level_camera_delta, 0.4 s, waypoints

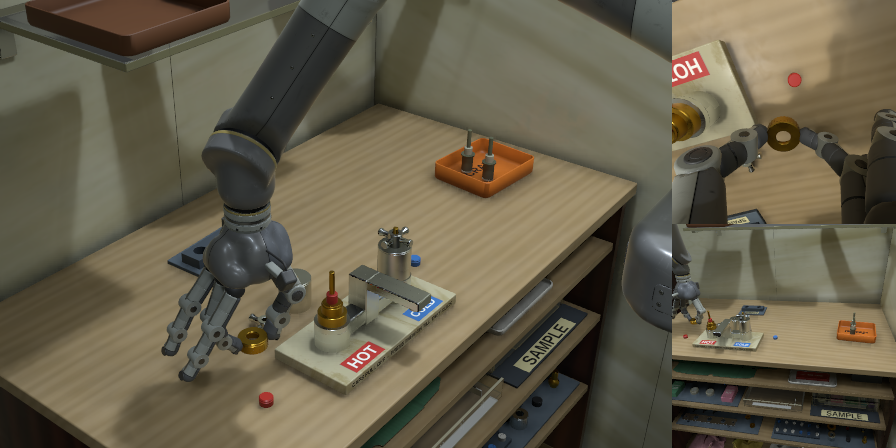R -110 783 1041, -1 100 0, -85 0 -53, 33, tips 0 -30 175, 30 109 170, 0 26 177, -30 107 171. Camera 860, 0 51 86, 100 0 0

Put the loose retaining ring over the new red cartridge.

R540450520499424499485t500521493i500499500m500467487r500489505
